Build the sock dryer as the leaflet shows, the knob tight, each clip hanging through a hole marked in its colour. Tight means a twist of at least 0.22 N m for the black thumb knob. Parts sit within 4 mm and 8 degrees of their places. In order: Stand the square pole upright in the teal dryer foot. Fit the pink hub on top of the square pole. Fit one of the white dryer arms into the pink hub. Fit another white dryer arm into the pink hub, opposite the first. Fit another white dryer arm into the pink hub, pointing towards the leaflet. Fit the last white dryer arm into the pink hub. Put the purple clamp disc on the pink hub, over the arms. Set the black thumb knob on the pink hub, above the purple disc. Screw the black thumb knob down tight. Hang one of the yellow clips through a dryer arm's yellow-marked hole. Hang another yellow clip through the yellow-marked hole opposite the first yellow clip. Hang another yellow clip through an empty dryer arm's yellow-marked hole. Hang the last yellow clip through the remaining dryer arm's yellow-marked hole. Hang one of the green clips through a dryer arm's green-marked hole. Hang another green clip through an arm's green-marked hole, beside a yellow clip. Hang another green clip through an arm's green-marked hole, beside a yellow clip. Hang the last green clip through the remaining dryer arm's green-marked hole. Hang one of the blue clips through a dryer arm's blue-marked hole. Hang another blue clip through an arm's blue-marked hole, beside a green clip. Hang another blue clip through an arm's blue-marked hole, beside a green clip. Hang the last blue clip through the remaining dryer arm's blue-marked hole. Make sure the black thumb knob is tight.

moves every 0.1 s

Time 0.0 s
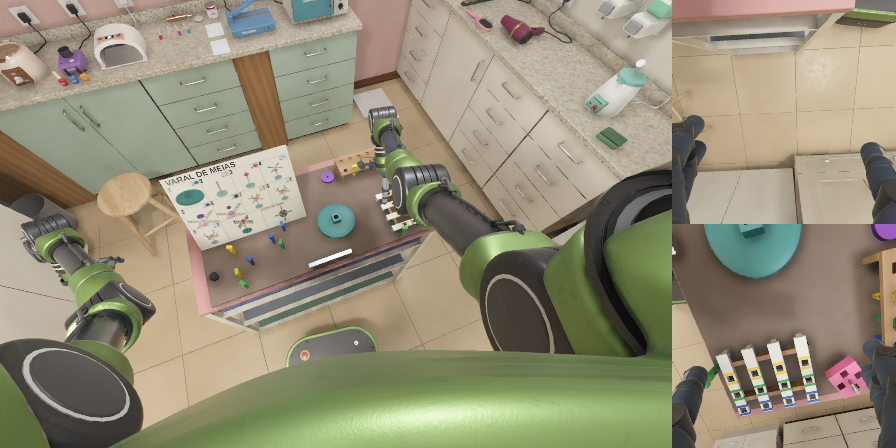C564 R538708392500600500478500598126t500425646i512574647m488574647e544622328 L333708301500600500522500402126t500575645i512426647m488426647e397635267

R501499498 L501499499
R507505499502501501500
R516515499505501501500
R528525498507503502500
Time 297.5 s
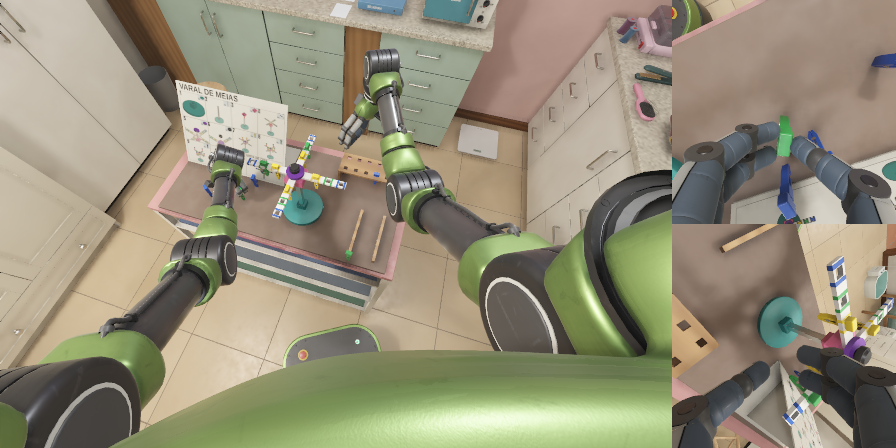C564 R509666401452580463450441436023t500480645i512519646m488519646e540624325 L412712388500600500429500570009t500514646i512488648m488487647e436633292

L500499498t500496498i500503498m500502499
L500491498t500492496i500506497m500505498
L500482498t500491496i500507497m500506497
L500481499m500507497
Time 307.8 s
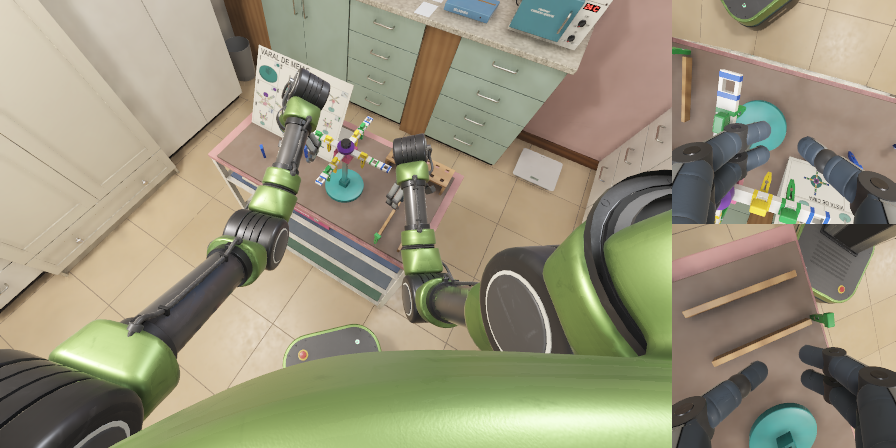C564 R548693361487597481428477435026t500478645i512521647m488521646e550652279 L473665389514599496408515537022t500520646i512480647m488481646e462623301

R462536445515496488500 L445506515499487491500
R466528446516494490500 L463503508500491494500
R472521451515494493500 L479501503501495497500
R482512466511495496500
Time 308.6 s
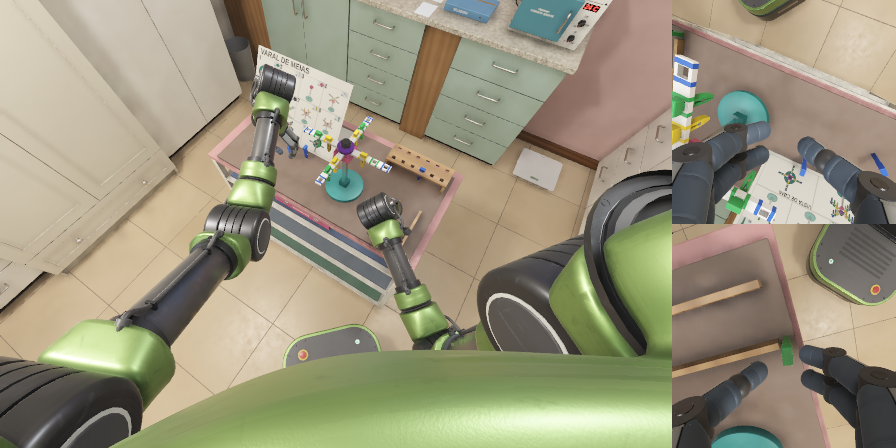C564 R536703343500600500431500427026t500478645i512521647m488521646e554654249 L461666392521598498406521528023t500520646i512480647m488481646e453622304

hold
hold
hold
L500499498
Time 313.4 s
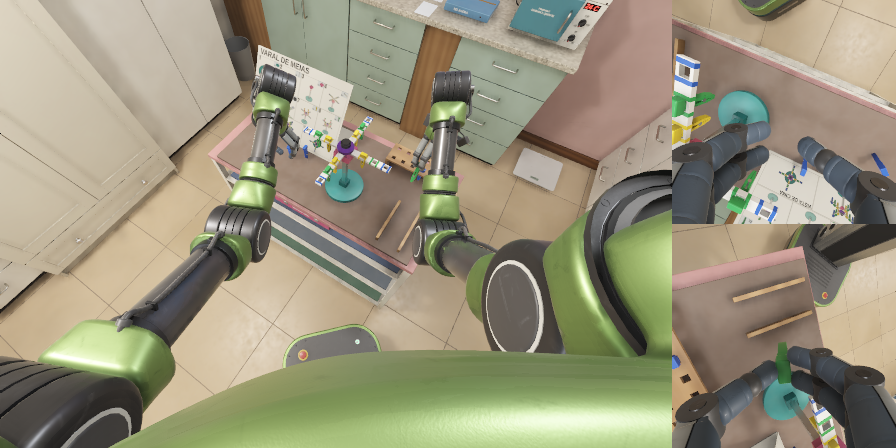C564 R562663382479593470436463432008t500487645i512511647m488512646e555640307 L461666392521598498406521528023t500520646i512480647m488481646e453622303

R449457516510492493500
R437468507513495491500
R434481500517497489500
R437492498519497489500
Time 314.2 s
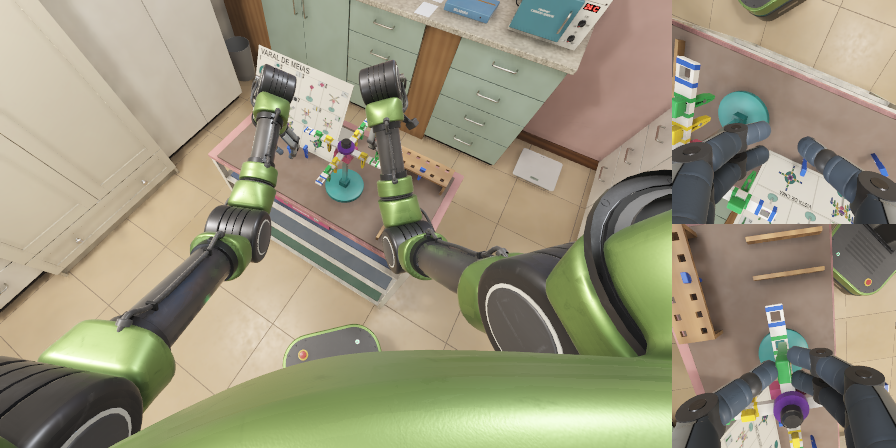C564 R530654388499600496443496418008t500487645i512511647m488512646e539641304 L462666392521598498406521528023t500520646i512480647m488481646e454622303

hold
hold
hold
R500499498
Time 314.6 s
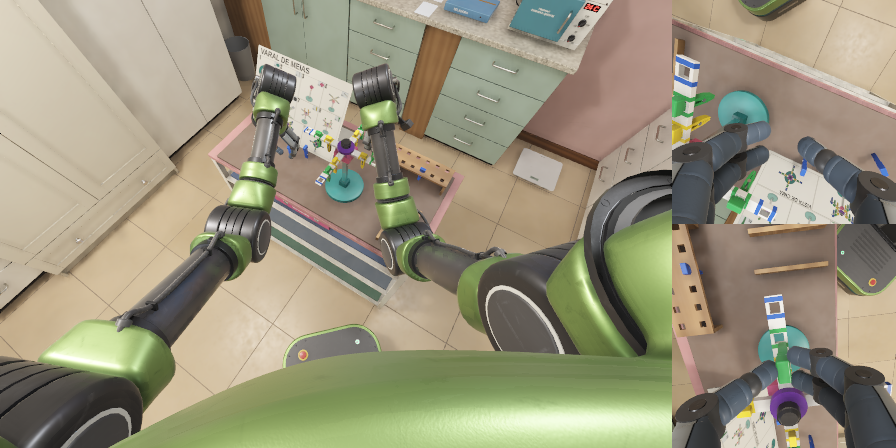C564 R529655389499600497445497417008t500487645i512511647m488512646e539641303 L462666392521598498406521528023t500520646i512480647m488481646e454622303

hold
hold
R503501499
R506502499501499500500
R506504499
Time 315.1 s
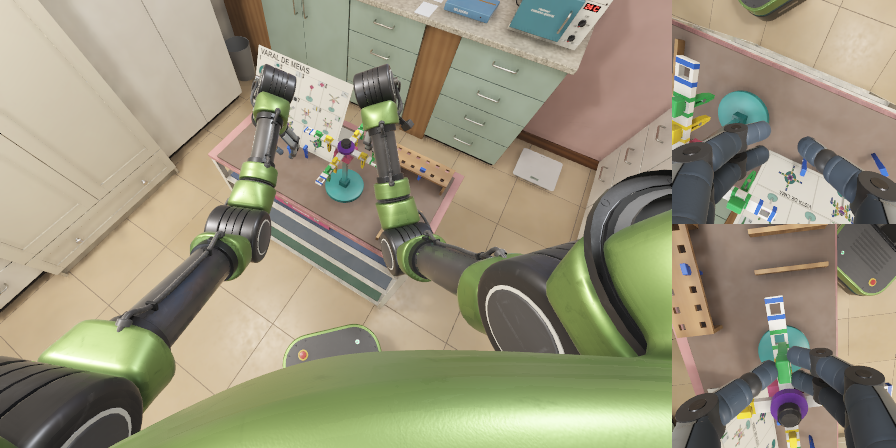C564 R529655389499600497445497417008t500487645i512511647m488512646e539642303 L462666392521598498406521528023t500520646i512480647m488481646e454622303

R504505498
R501506498
R500507498500500500500
R499507499
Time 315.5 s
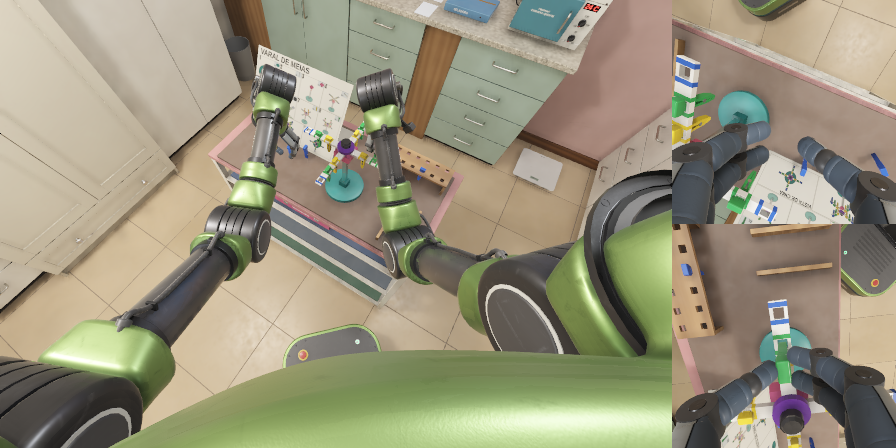C564 R530657389499600498445497416008t500487645i512511647m488512646e540642301 L462666392521598498406521528023t500520646i512480647m488481646e454622303

R499507499
hold
hold
hold
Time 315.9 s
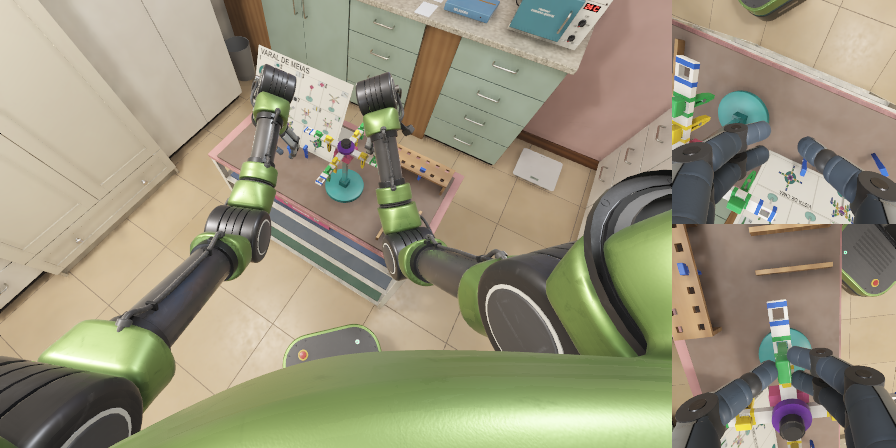C564 R530659389499600497445497416008t500487645i512511647m488512646e540643301 L462666392521598498406521528023t500520646i512480647m488481646e454622303

hold
R500507499
R500516499
R500523499
R500525499
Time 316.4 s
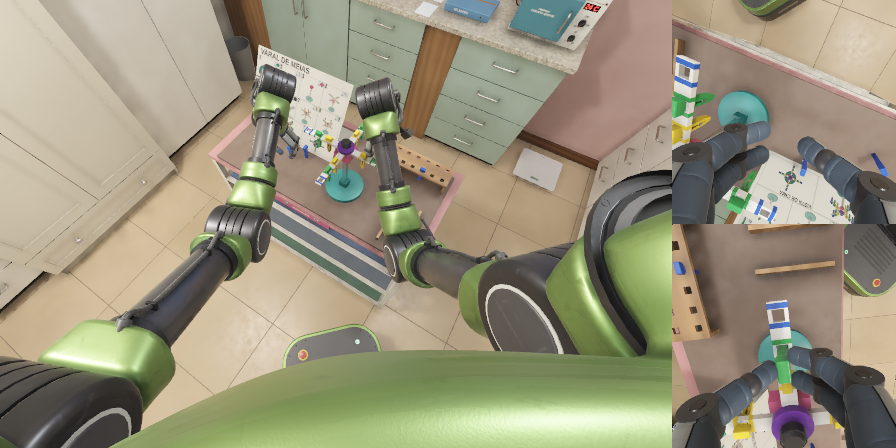C564 R530663389499600497445497416008t500487645i512511647m488512646e540643299 L462666392521598498406521528023t500520646i512480647m488481646e454622303

R500523499500500501500
R499521498t500505498i500495498m500496498
Rt500502499i500498499m500498499
Rt500499500i500501500m500501500
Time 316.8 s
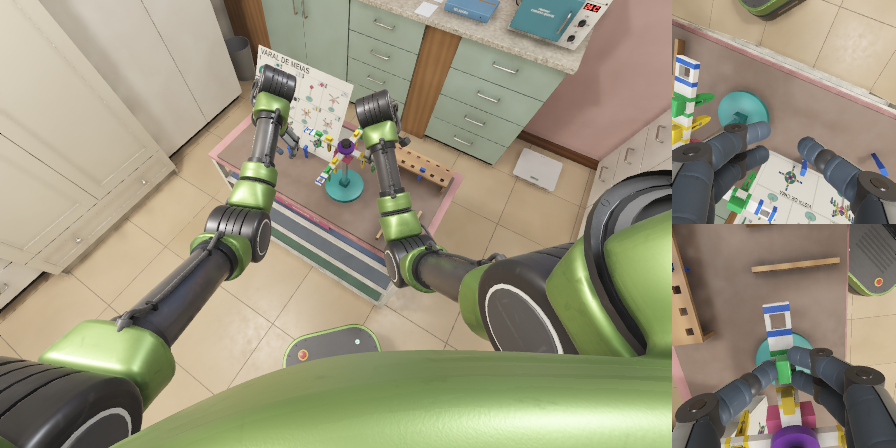C564 R530670389498600497445496416008t500487645i512511647m488513646e541645297 L462666392521598498406521528023t500520646i512480647m488481646e454622303

R500500499t500498500i500502500m500502500
R501496499t500499500i500501500m500501500
R505486501t500499500i500501500m500502500
R511478505t500494500i500507500m500506500
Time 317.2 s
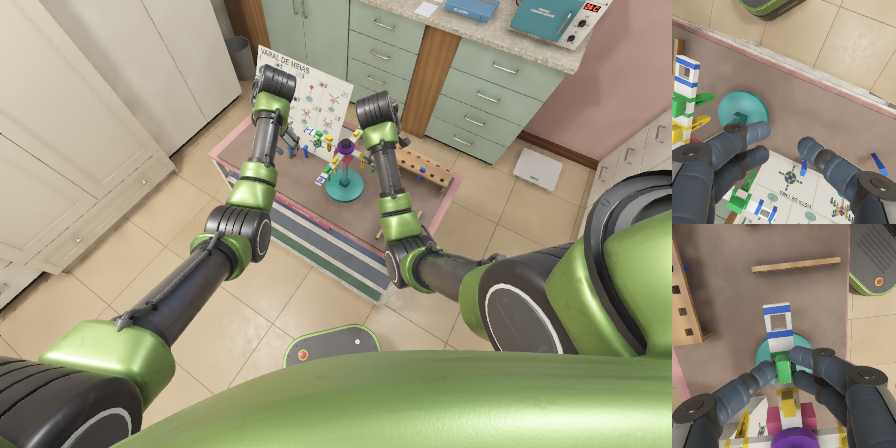C564 R531670389498600497445497416011t500485645i512513647m488514646e541645297 L462666392521598498406521528023t500520646i512480647m488481646e454622303

R527481513501500500500t500493500i500508500m500506500
R543493521m500505500
R553514524501500499500
R555530524
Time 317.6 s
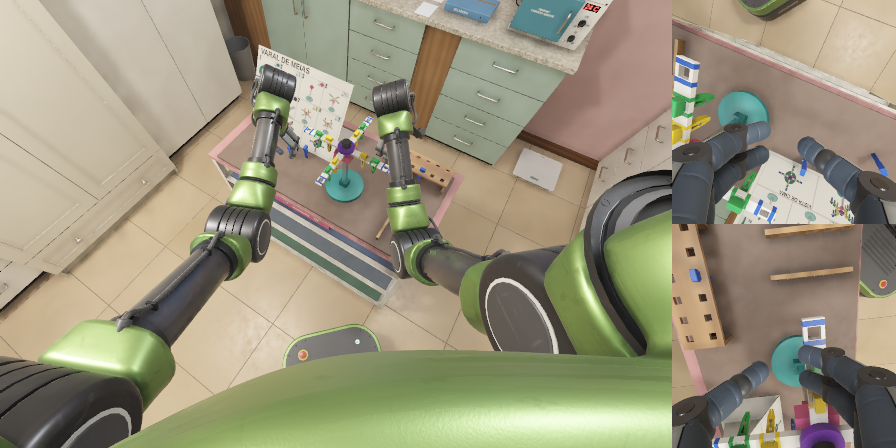C564 R542666395498600498445497416025t500478645i512521647m488520646e545643302 L462666392521598498406521528023t500520646i512480647m488481646e454622303

R552542522m500501500
R549548520501501499500
R549550518
R549550518502500499500
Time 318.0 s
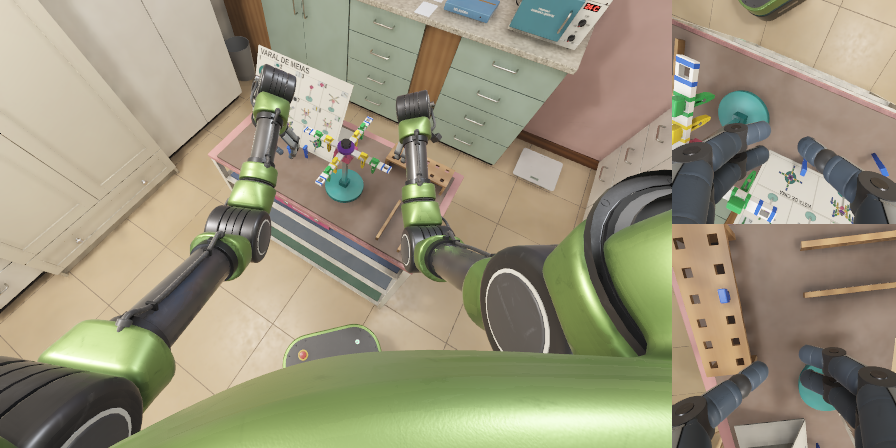C564 R558681402499600498445497417026t500478645i512521647m488521646e550642303 L462666392521598498406521528023t500520646i512480647m488481646e454622303

R550548518
R551546518502499499500
R547542516
R541536512
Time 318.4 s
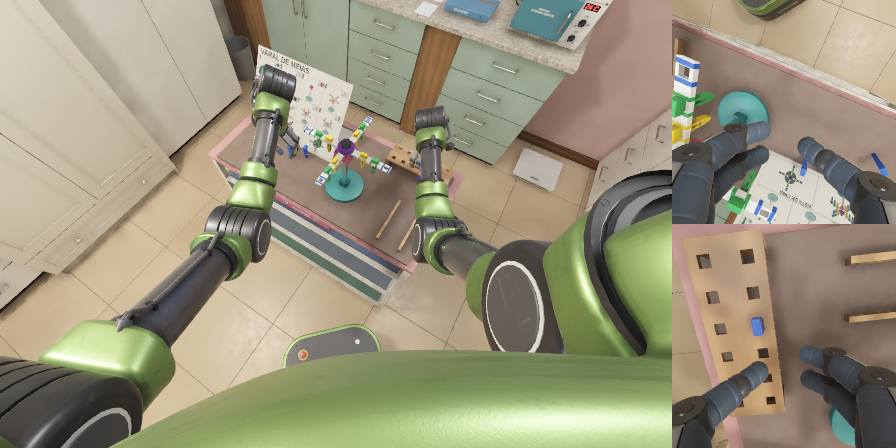C564 R574696408499600499445498416026t500478645i512521647m488521646e556639307 L462666392521598498406521528023t500520646i512480647m488481646e454622303

R527523507
hold
R504503500
hold
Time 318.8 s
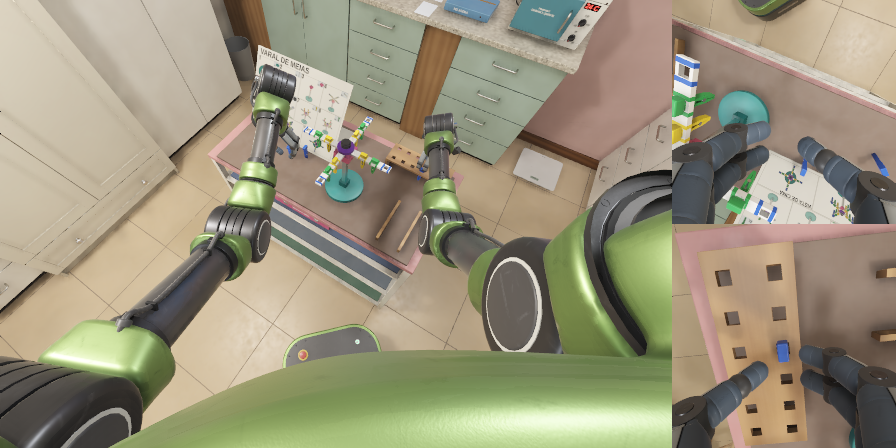C564 R581702410500600499445499416026t500478645i512521647m488521646e558637310 L461666392521598498406521528023t500520646i512480647m488481646e453622303

hold
R499499499501500500500
hold
hold
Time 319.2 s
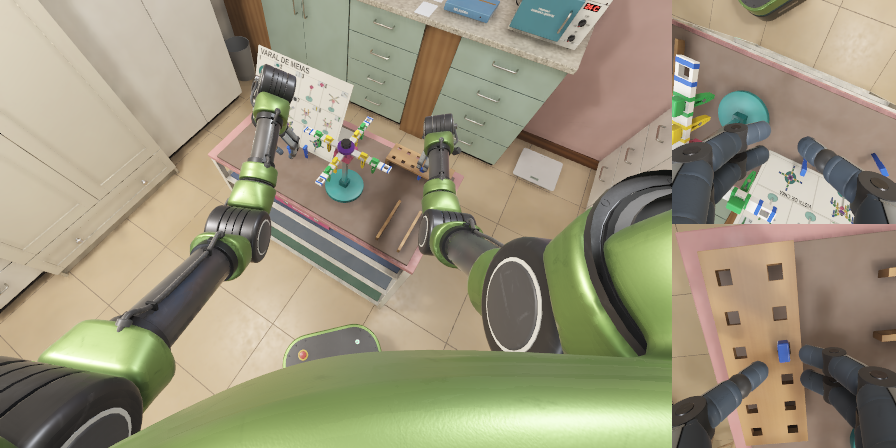C564 R581702410500600500445500416026t500478645i512521647m488521646e559638310 L462666392521598498406521528023t500520646i512480647m488481646e453622303

hold
hold
hold
R499498498
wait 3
R500507499500499500500
R501516499500498499500
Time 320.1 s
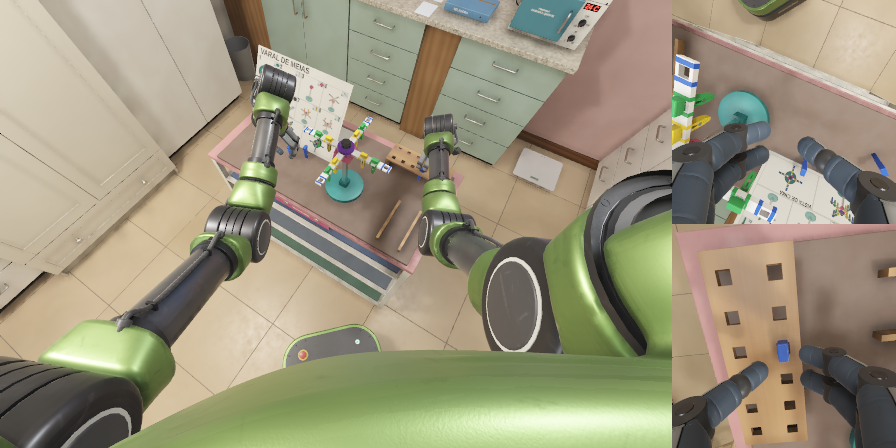C564 R581703410500600500446500416026t500478645i512521647m488521646e559638310 L462666392521598498406521528023t500520646i512480647m488481646e453622303

R501521499
R500520499t500503500i500495500m500496500
R500514500t500504500
Rt500504500i500495500m500496500
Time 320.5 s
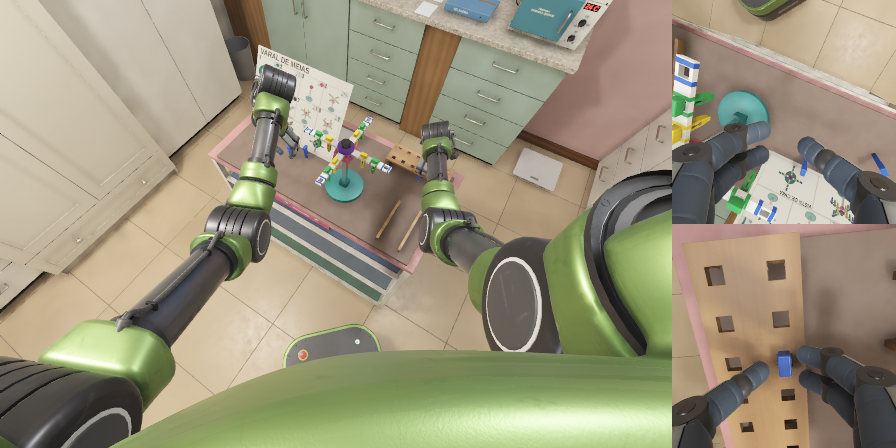C564 R581709410500600500447500415021t500480645i512518647m488519646e559637311 L462666392521598498406521528023t500520646i512480647m488481646e453622303

R499503499t500504500i500494500m500496500
Rt500504500i500495500m500496500
R499501498t500504500i500494500m500496500
Rt500504500i500494499m500496500
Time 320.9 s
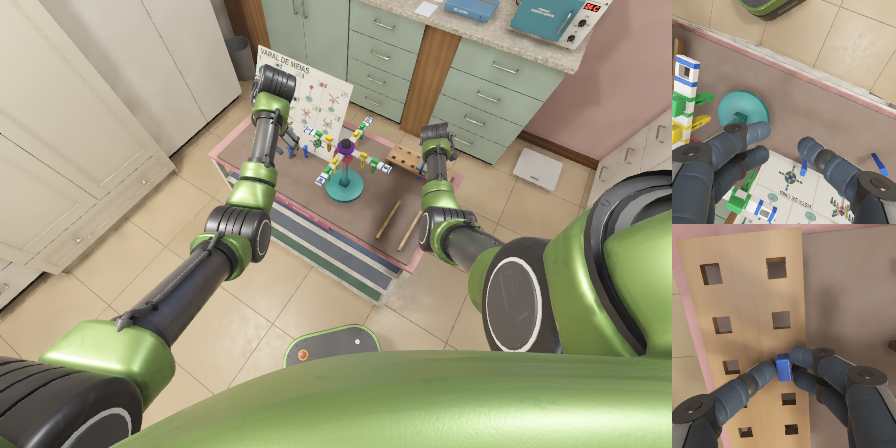C564 R581711410500600500447500415012t500485645i512513647m488514646e559637311 L462666392521598498406521528023t500520646i512480647m488481646e453622303

Rt500504500i500494499m500496500
R500498499500501500500t500501500i500498499m500499500
R500492499t500503498i500496498m500497498
R500484499t500507497i500494498m500495498
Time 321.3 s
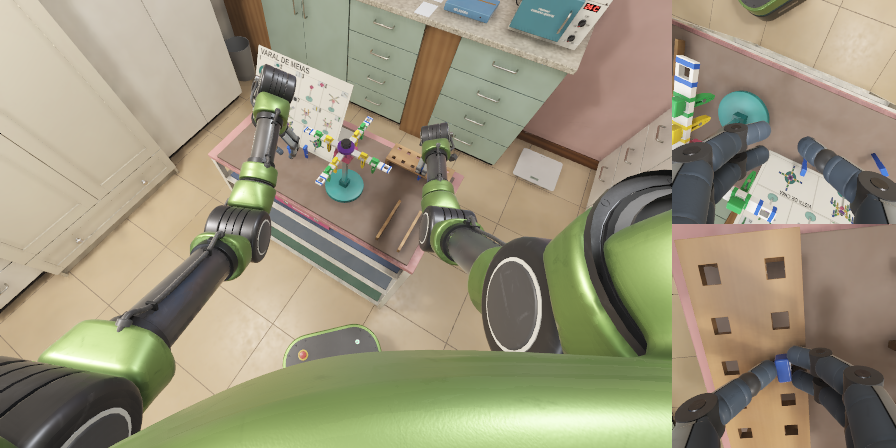C564 R581710410500600500446500416009t500486646i512511647m488513647e559637311 L462666392521598498406521528023t500520646i512480647m488481646e454622303

R499477499t500508496i500493497
R499474499m500495498
R499473499i500493497
R499474498m500494498
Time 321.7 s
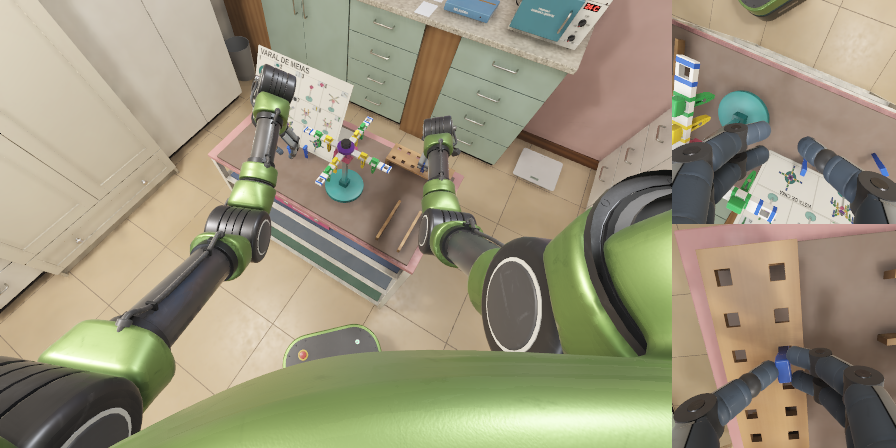C564 R581703411500600500446500416008t500487644i512511646m488512646e559637310 L462666392521598498406521528023t500520646i512480647m488481646e453622303

R500474498
R500476498
R500482499
R499489499
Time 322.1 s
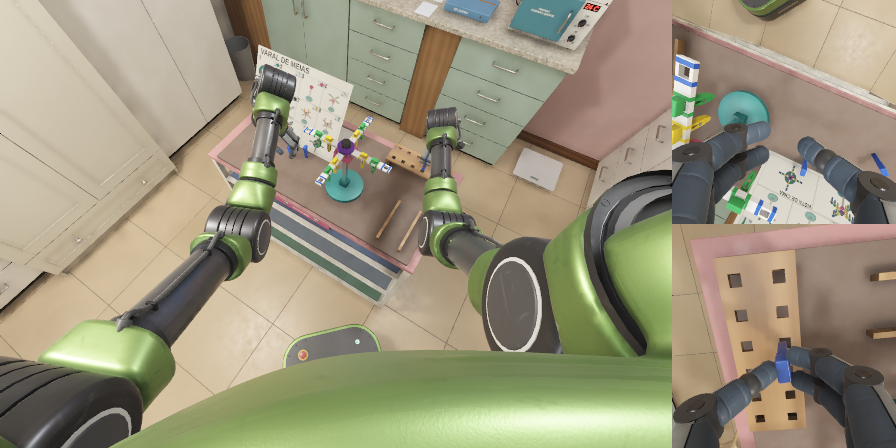C564 R581696410500600500446500416008t500487644i512511646m488512646e559638309 L462666392521598498406521528023t500520646i512480647m488481646e453622303

hold
hold
hold
hold
R487485492
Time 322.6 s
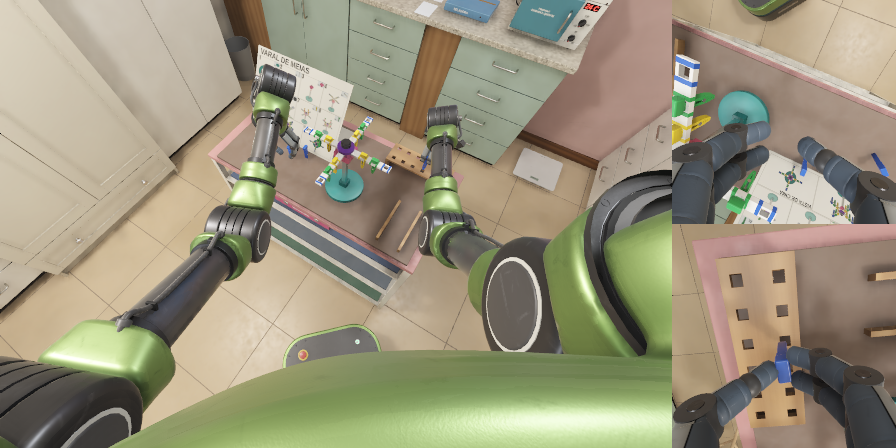C564 R581695410500600500446500416008t500487644i512511646m488512646e559638310 L462666392521598498406521528023t500520646i512480647m488481646e453622303

R474471485500501500500
R461458478499501500500
R454451473
R452448471498501500500
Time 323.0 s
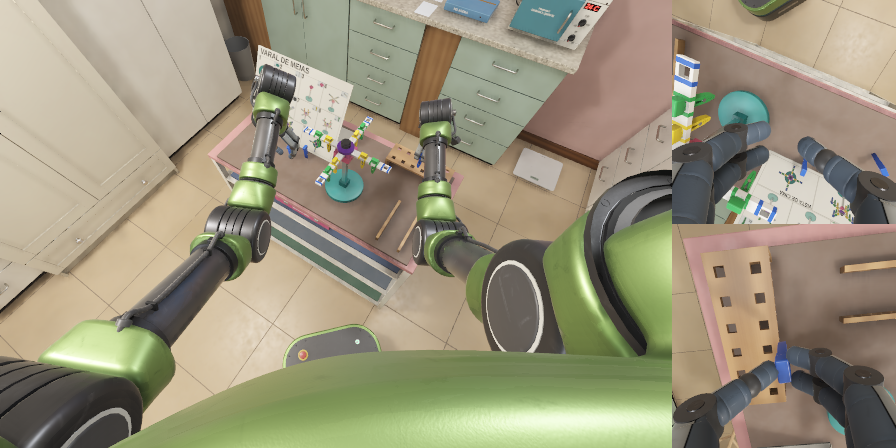C564 R572685405500600500445500416008t500487644i512511646m488512646e555641305 L461666392521598498406521528023t500520646i512480647m488481646e453622303

R452446471
R453444472499501501500
R454444472
R453446470
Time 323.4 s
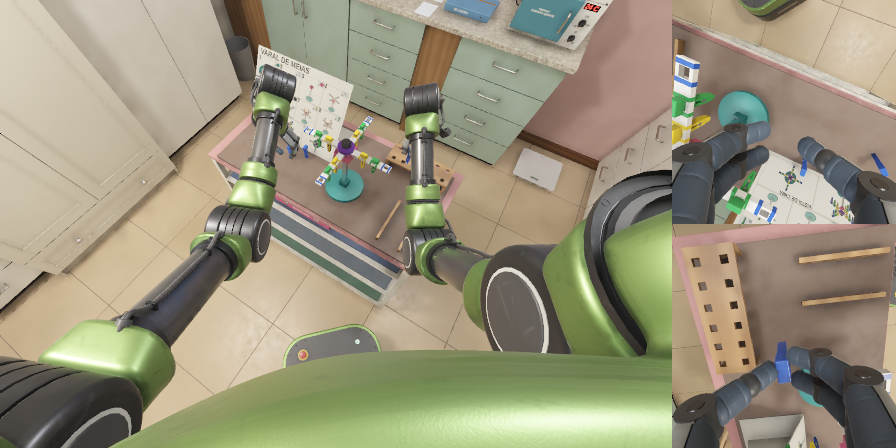C564 R557668397500600499445499417008t500487644i512511646m488512646e550643302 L462666392521598498406521528023t500520646i512480647m488481646e454622303

R451451467
R452465465499501501500
R456479467498501501500
R470491476
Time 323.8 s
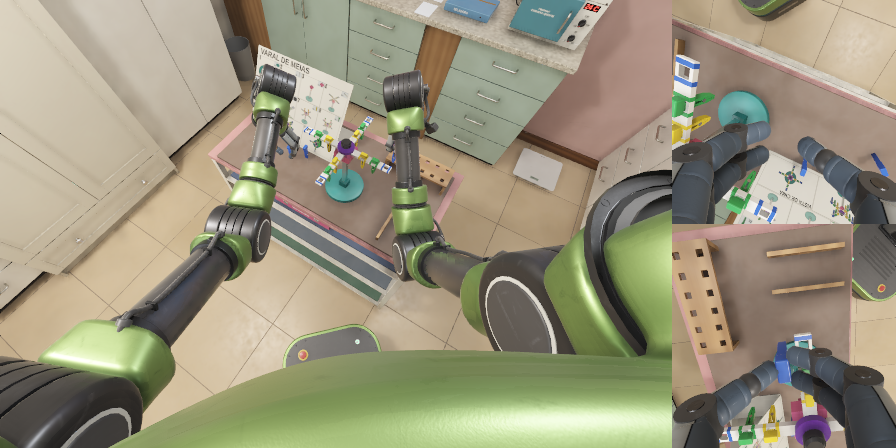C564 R542655387499600499444499417008t500487644i512511646m488512646e544644299 L462666392521598498406521528023t500520646i512480647m488481646e454622303

R483496486
hold
hold
hold
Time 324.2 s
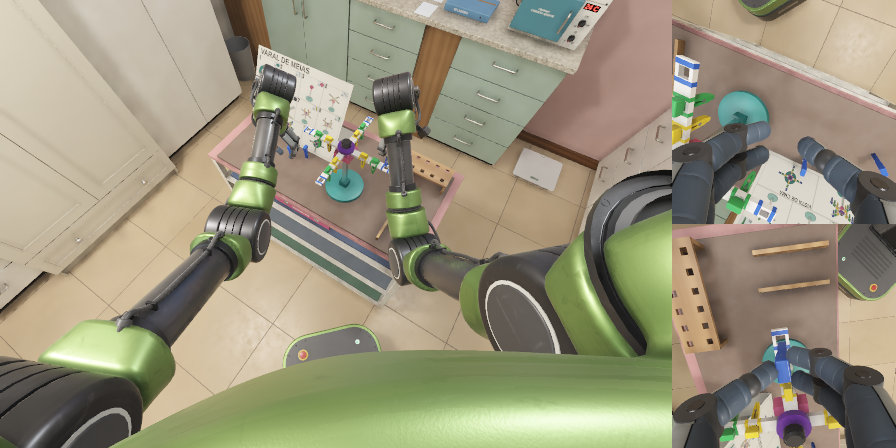C564 R538654383499600498444497417008t500487644i512511646m488512646e543644298 L462666392521598498406521528023t500520646i512480647m488481646e454622303

hold
R501501499
R502504499501500501500
R502506499
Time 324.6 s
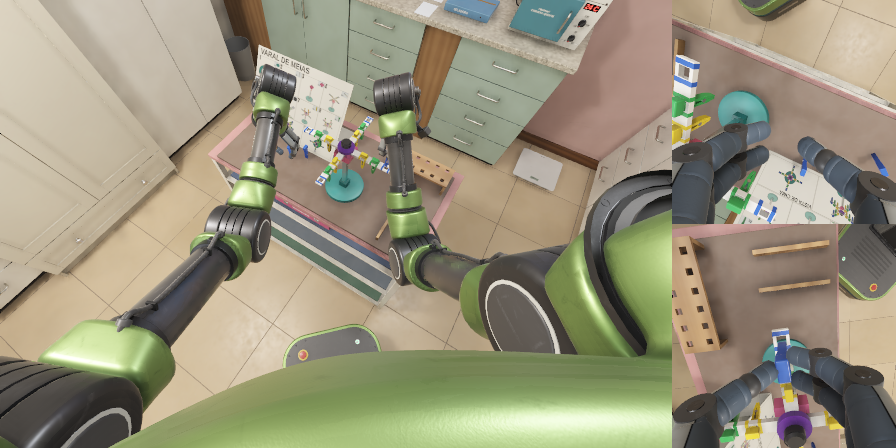C564 R539655384498600498444497417008t500487644i512511646m488512646e543645298 L462666392521598498406521528023t500520646i512480647m488481646e454622303

R501507499
R500507499
R499507499
R499507499
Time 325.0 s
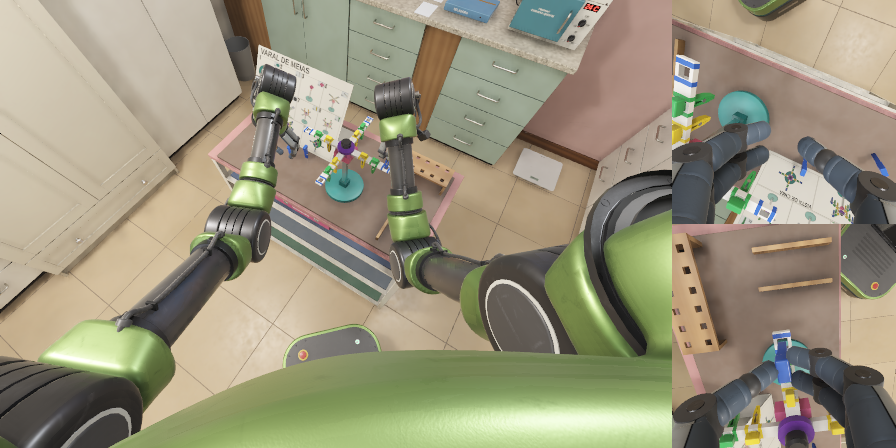C564 R539658384498600498444497417008t500487644i512511646m488512646e543645297 L462666392521598498406521528023t500520646i512480647m488481646e454622303

R499506499
R500504498
R500502498
hold
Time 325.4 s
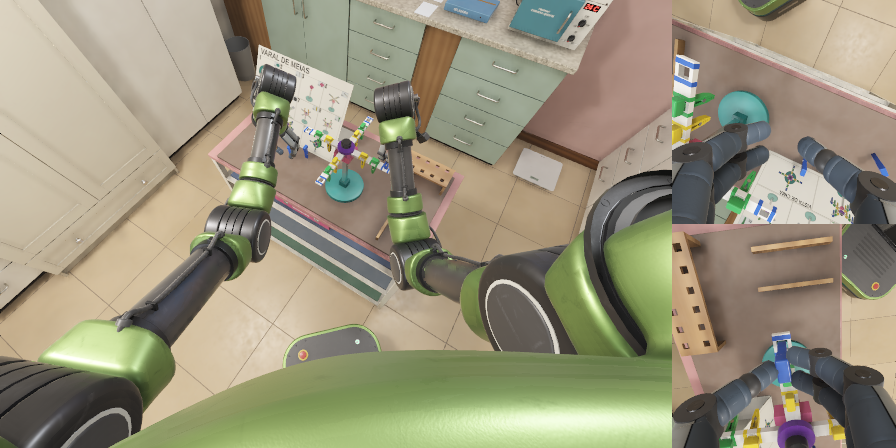C564 R539659384498600498444497417008t500487644i512511646m488512646e544646296 L462666392521598498406521528023t500520646i512480647m488481646e454622303

hold
hold
R499507499 L506491495499500503500
R499516499501500500500 L512484491499500505500
R499523499t500506498m500494497 L517478489499500507500
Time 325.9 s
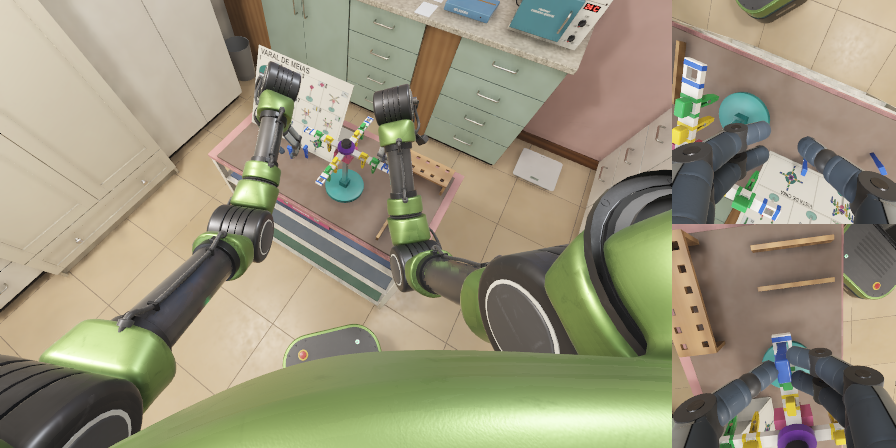C564 R539662384498600498444498417008t500487644i512511646m488512646e544646295 L464663391518598497406518528023t500520646i512480647m488481646e455622303

R500525499 L517479488499499507500
R500524499 L512485491
R499521499t500505498i500495498m500495498 L506491494499500503500
Rt500502500i500498500m500499500
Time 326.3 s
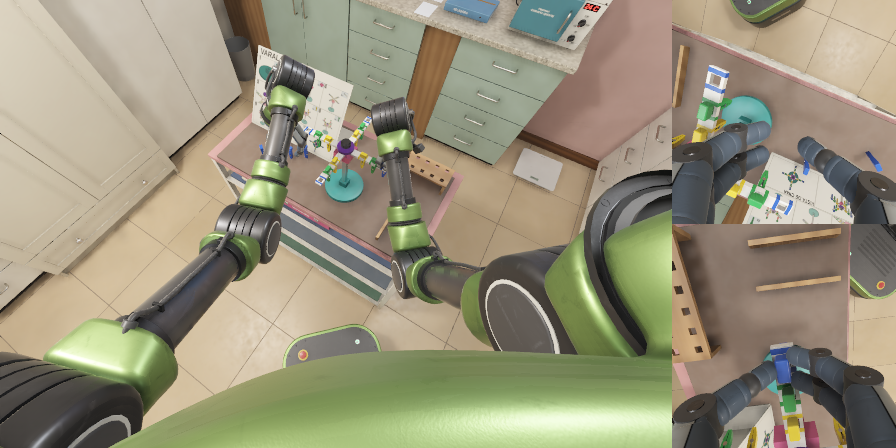C564 R539670384498600499444498417008t500486644i512511646m488512646e544647292 L467659388513599497405513527023t500520646i512480647m488481646e458621303

Rt500499500i500501500m500501500
R499500498t500498500i500502500m500502500 L499499499500500500500
R500497498t500497500i500503500m500503500
R500489498t500496500i500504500m500505500
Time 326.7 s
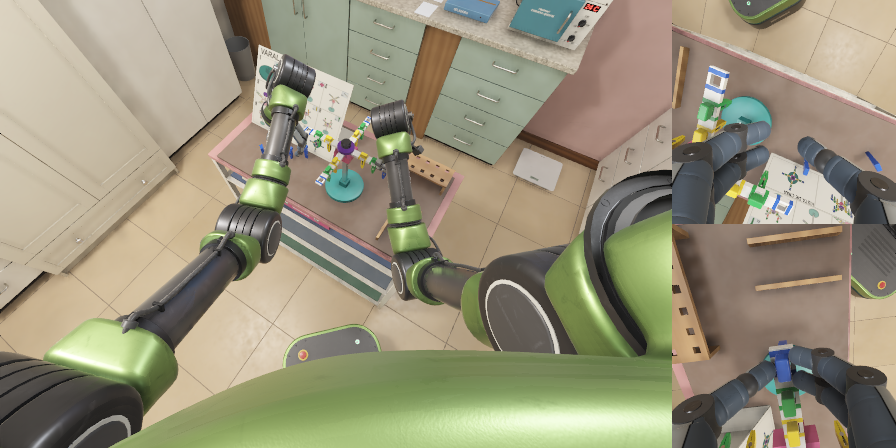C564 R539671384498600499444498417013t500484645i512513647m488515646e545648291 L467658388513599496405513527023t500520646i512480647m488481646e459621303

R501480497501500500500i500506500m500504500
R502469491505499499500m500503500
R504462485508499498500t500498501i500504500m500502501
R504463480510498498500
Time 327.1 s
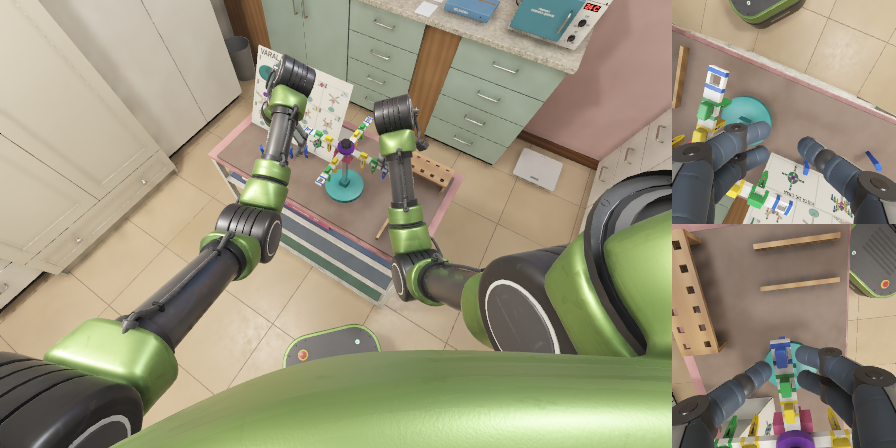C564 R540661381499600504444503417021t500481645i512518647m488518646e544648290 L467659388513599496405513527023t500520646i512480647m488481646e459621303

R505467481509498498500
R503478486506498498500m500501500
R502488492
hold
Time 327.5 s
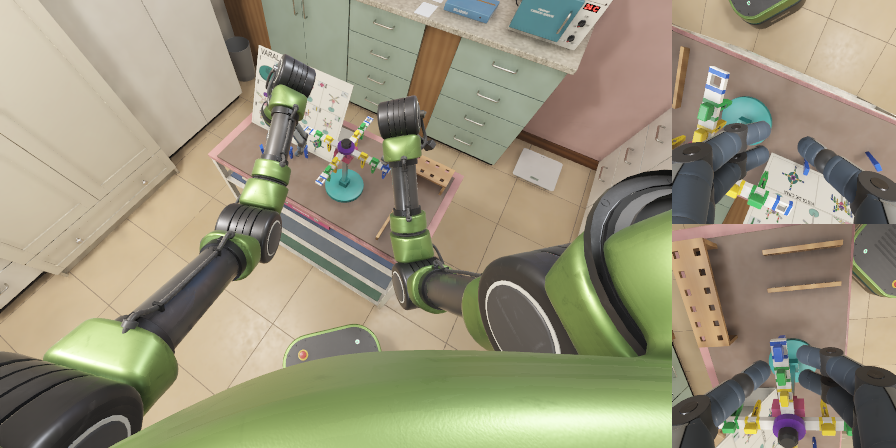C564 R541655378500599511446510416022t500480646i512519647m488519647e545649287 L467658389513599496405513527023t500520646i512480647m488481646e459621304

hold
hold
hold
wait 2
B501502498
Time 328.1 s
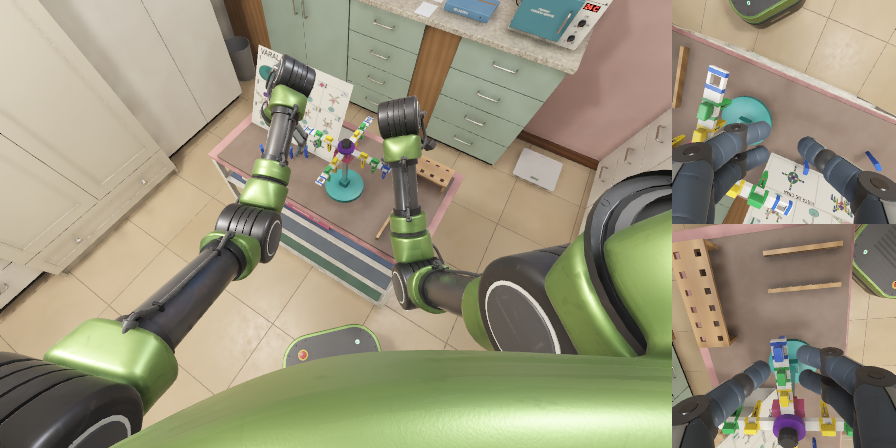C564 R541654378501599511446510416022t500480646i512519647m488520647e545649287 L467658388513599496405513527023t500520646i512480647m488481646e459621303

B503507495
B505512492
B507517489
B509522485
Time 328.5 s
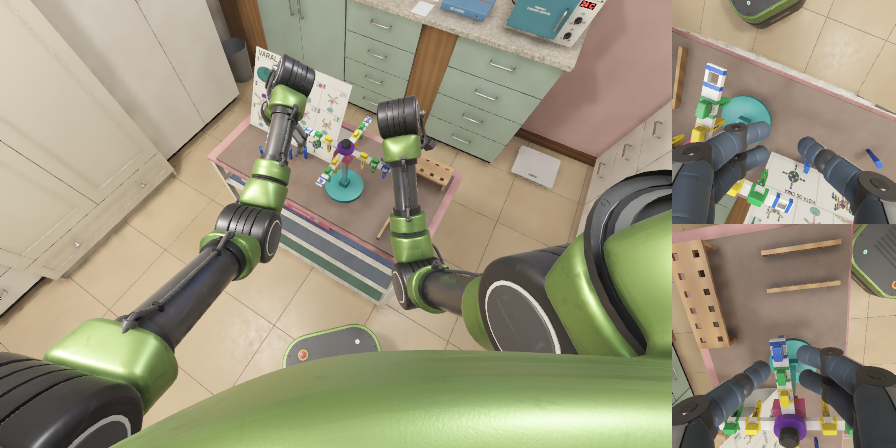C564 R540655378501599511446509416022t500480646i512519647m488520647e544649287 L467658389513599496405513527023t500520646i512480647m488481646e458621303

B511527481
B513532478
B515536475
B517540472
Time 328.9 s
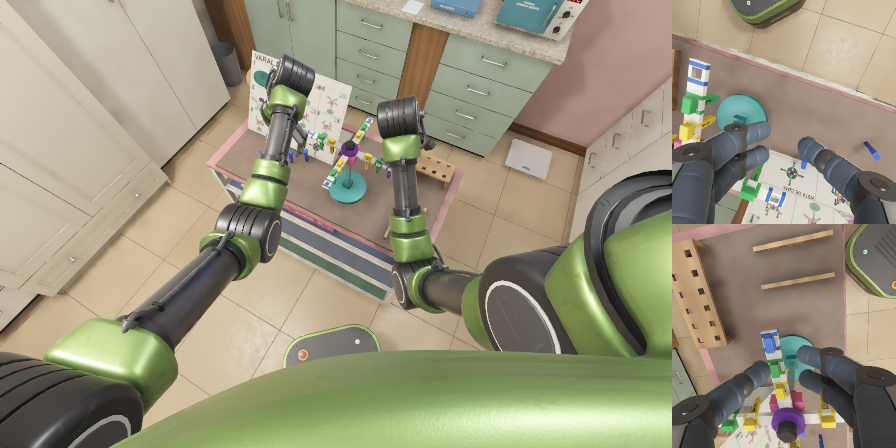C564 R540655378501599511446510416022t500480646i512519647m488520647e544649287 L467658389513599496405513527023t500520646i512480647m488481646e458621303

B519544469
B521548466
B523552464
B524556461
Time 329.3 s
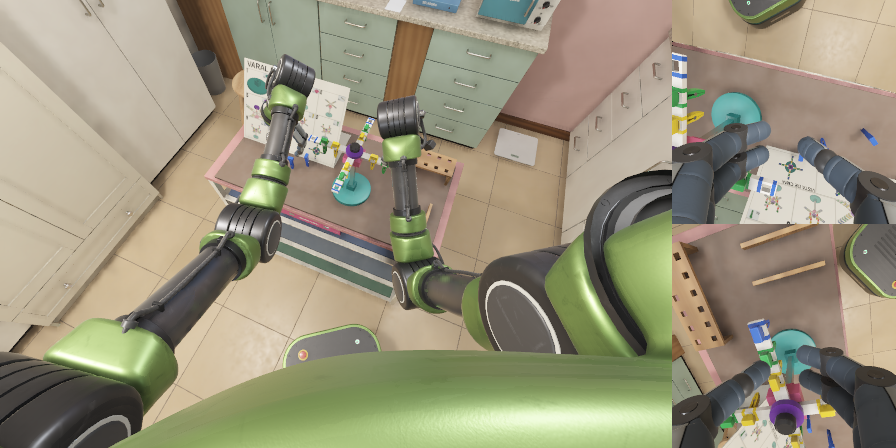C564 R540655378501599511446509416022t500480646i512519647m488520647e542649287 L467658389513599496405513527023t500520646i512480647m488481646e456621305

B525559459
B527561457
B528563456
B529566454
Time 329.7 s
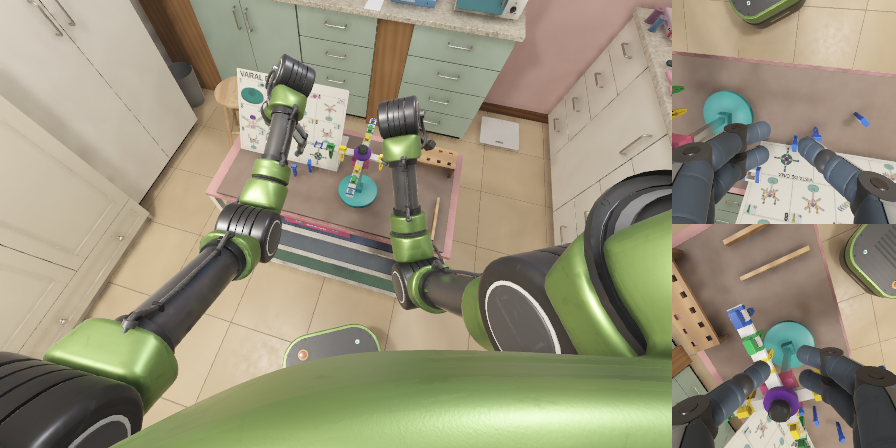C564 R541654378501599511446510416022t500480646i512519647m488520647e545649287 L467658389513599496405513527023t500520646i512480647m488481646e459621304

B530568452
B532570451
B532571450
B532572449
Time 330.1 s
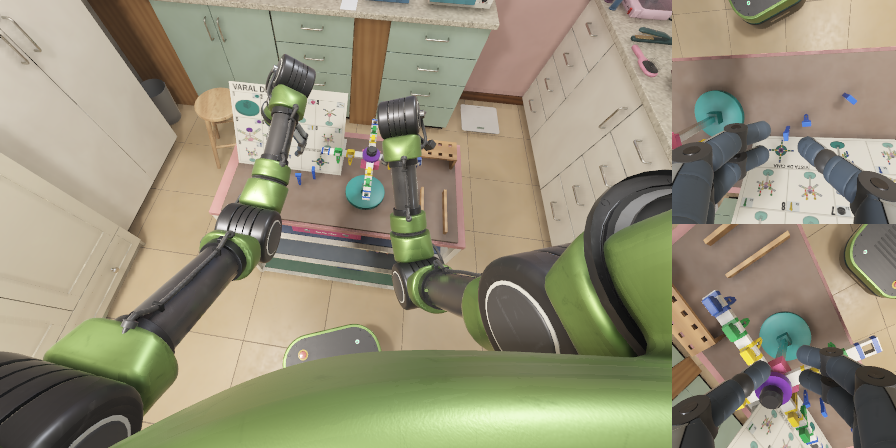C564 R541655378501599511446510416022t500480646i512519647m488520647e545649287 L467658389513599496405513527023t500520646i512480647m488481646e459621304

R499499499 B532572449
B533572449
B533572449
B533572449
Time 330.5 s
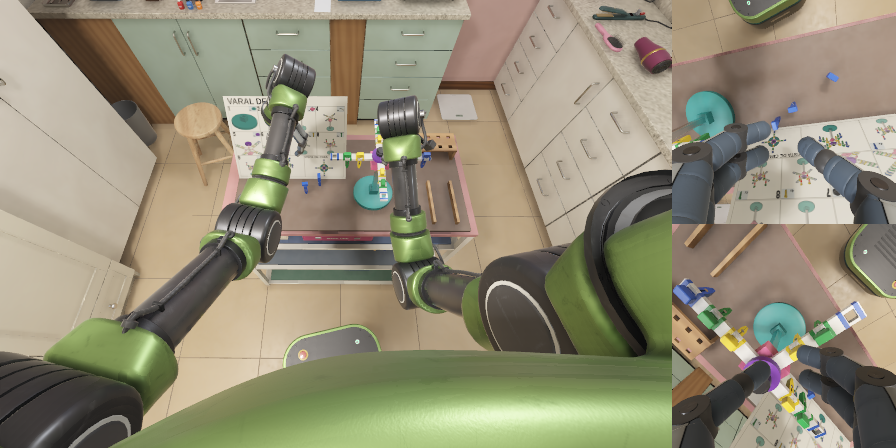C564 R541654378501599511446510416022t500480646i512519647m488520647e545649287 L467658389513599496405513527023t500520646i512480647m488481646e459621304

B532571450
B531570451
B530569452
B530567453
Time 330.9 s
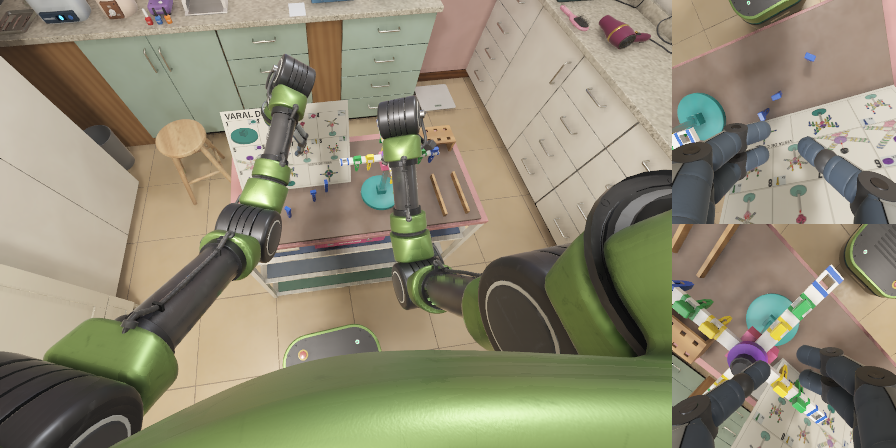C564 R541654378501599511446510416022t500480646i512519647m488520647e542649287 L467658389513599496405513527023t500520646i512480647m488481646e457621305

B529565454
B527562456
B526559458
B525556461
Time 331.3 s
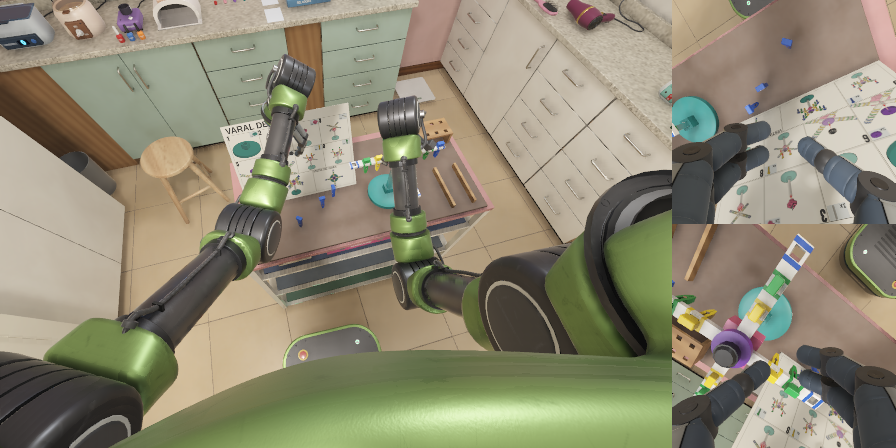C564 R541654378501599511446510416022t500480646i512519647m488520647e543649287 L468659389513599496405513527023t500520646i512480647m488481646e457621304

B523553463
B521550465
B519546468
L501499498 B518542471
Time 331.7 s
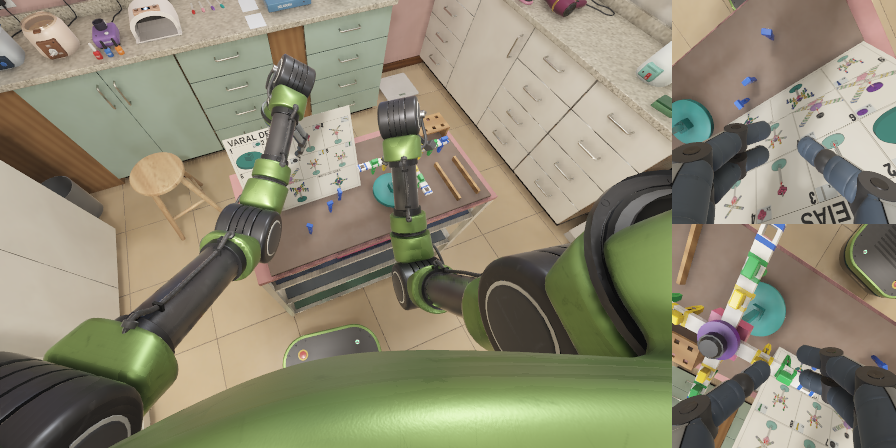C564 R541654378501599511446510416022t500480646i512519647m488520647e545649287 L468658388513599496405513527023t500520646i512480647m488481646e459621303

B516537474
B514533477
B512528480
B510523484
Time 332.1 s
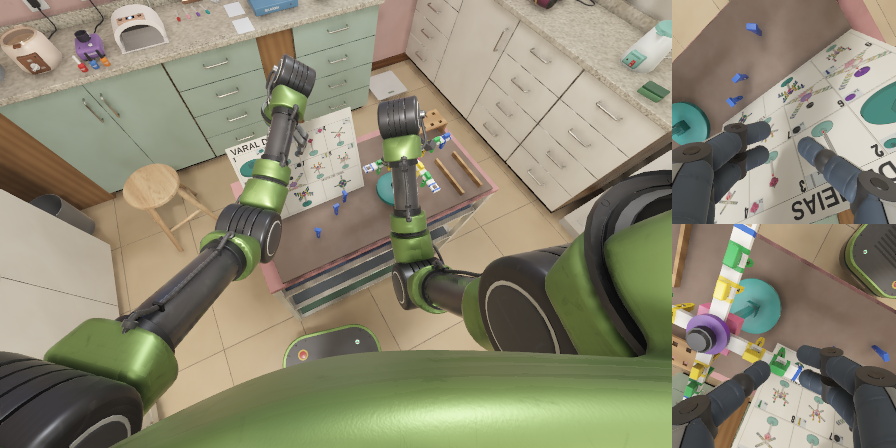C564 R541654378501599511446510416022t500480646i512519647m488520647e546649286 L468659388513599496405513527023t500520646i512480647m488481646e460621303

B508518487
B505514491
B503509494
hold
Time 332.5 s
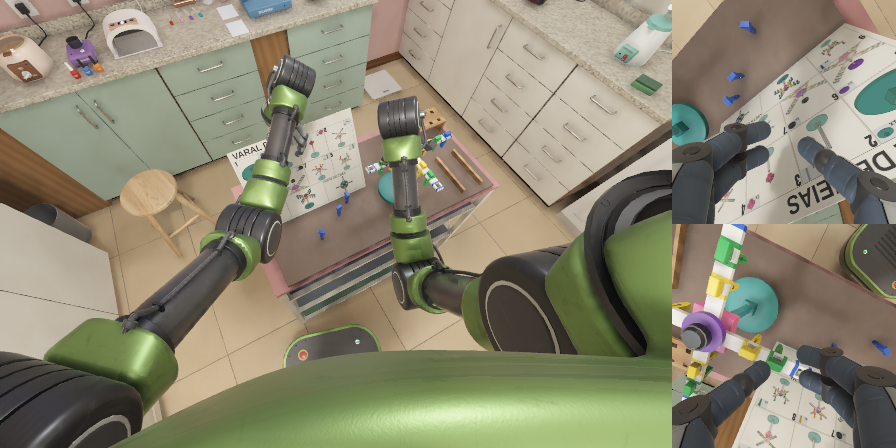C564 R541654377501599511446510416022t500480646i512519647m488520647e545649286 L468659388513599496405513527023t500520646i512480647m488481646e459621303

hold
hold
hold
hold
